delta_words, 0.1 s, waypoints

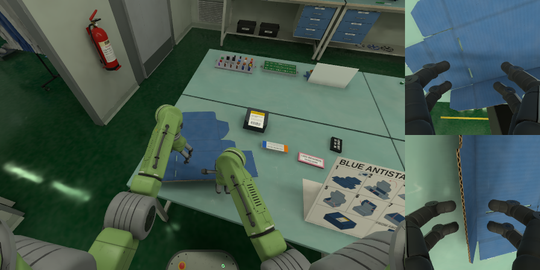R 82 737 331, -4 98 21, -1 -21 98, 44, tips 18 -30 130, 18 30 130, -18 30 130, -18 -30 130. L -113 678 415, 0 100 1, 96 0 -28, 78, tips 18 52 147, 18 -43 144, -18 -43 145, -18 44 146. Base. Head 0 52. Camera 1605, 0 79 62, 100 0 0

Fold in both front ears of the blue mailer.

R right 23 down 2 tipnear 2 ccw 1 open 1t500500500i500500500m500500500r500500500 L left 19 up 3 near 31 cw 22 close 25t500485491i500511486m500512487r500488486 B500500500 E501500
